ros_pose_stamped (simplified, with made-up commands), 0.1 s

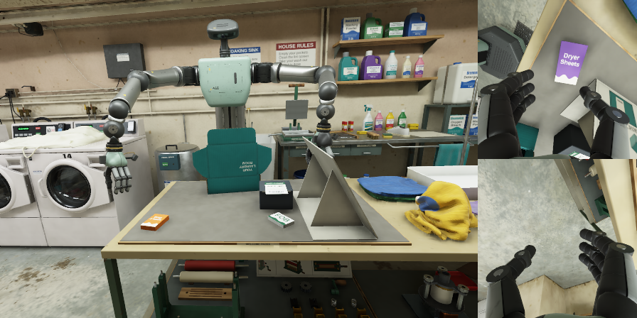R 681 -414 900, 13 -7 -99, 51 86 0, 71, tips 0 -45 145, 23 44 146, 0 44 146, -23 44 147. L 504 452 928, -3 -5 -100, 88 47 -5, 74, tips 0 47 145, 23 -45 147, 0 -45 146, -23 -45 146. Base. Camera 1567 146 1222, -97 -6 -24, -5 100 -4
right_pose: {position: {x: 0.6815, y: -0.4136, z: 0.8997}, orientation: {x: 0.261, y: 0.963, z: -0.018, w: 0.071}}
right_gripper: {position: 0.0715}
right_thumb: {thumb_x: 0.0000, thumb_y: -0.0455, thumb_z: 0.1449}
right_index: {index_x: 0.0230, index_y: 0.0438, index_z: 0.1464}
right_middle: {middle_x: 0.0000, middle_y: 0.0437, middle_z: 0.1465}
right_ring: {ring_x: -0.0230, ring_y: 0.0441, ring_z: 0.1469}
left_pose: {position: {x: 0.5044, y: 0.4520, z: 0.9281}, orientation: {x: 0.515, y: 0.857, z: -0.031, w: 0.001}}
left_gripper: {position: 0.0743}
left_thumb: {thumb_x: 0.0000, thumb_y: 0.0466, thumb_z: 0.1447}
left_index: {index_x: 0.0230, index_y: -0.0455, index_z: 0.1467}
left_middle: {middle_x: 0.0000, middle_y: -0.0455, middle_z: 0.1463}
left_ring: {ring_x: -0.0230, ring_y: -0.0449, ring_z: 0.1464}
base: {forward: 0.0000, left: 0.0000, turn_left: 0.000}

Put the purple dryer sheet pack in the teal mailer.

right_pose: {position: {x: 0.6820, y: -0.4126, z: 0.8998}, orientation: {x: 0.261, y: 0.962, z: -0.024, w: 0.078}}
right_gripper: {position: 0.0718}
right_thumb: {thumb_x: 0.0000, thumb_y: -0.0459, thumb_z: 0.1449}
right_index: {index_x: 0.0230, index_y: 0.0438, index_z: 0.1470}
right_middle: {middle_x: 0.0000, middle_y: 0.0436, middle_z: 0.1471}
right_ring: {ring_x: -0.0230, ring_y: 0.0447, ring_z: 0.1462}
left_pose: {position: {x: 0.5172, y: 0.4789, z: 0.8974}, orientation: {x: 0.548, y: 0.836, z: -0.004, w: 0.003}}
left_gripper: {position: 0.0752}
left_thumb: {thumb_x: 0.0000, thumb_y: 0.0469, thumb_z: 0.1447}
left_index: {index_x: 0.0230, index_y: -0.0461, index_z: 0.1467}
left_middle: {middle_x: 0.0000, middle_y: -0.0467, middle_z: 0.1464}
left_ring: {ring_x: -0.0230, ring_y: -0.0451, ring_z: 0.1464}
base: {forward: 0.0001, left: 0.0002, turn_left: 0.000}
